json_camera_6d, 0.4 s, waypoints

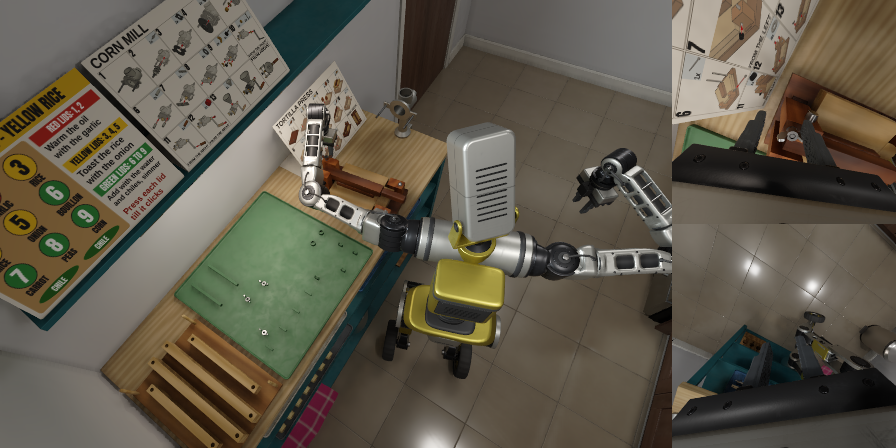R 772 -62 1177, 9 49 87, 18 85 -50, 34. L -47 -277 1456, 9 49 87, 95 23 -23, 49. Base. Camera 1279, -9 -49 -87
{"right": {"position": [0.772, -0.062, 1.177], "rotation": [0.979, -0.201, 0.014, 0.181, 0.849, -0.497], "gripper": 0.034}, "left": {"position": [-0.047, -0.277, 1.456], "rotation": [0.311, -0.841, 0.443, 0.946, 0.231, -0.226], "gripper": 0.049}, "base": [0.000, 0.000, 0.000]}

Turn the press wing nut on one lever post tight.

{"right": {"position": [0.772, -0.061, 1.176], "rotation": [0.979, -0.201, 0.014, 0.182, 0.849, -0.497], "gripper": 0.034}, "left": {"position": [-0.070, -0.245, 1.441], "rotation": [0.216, -0.858, 0.466, 0.972, 0.143, -0.188], "gripper": 0.050}, "base": [0.000, 0.000, -0.001]}
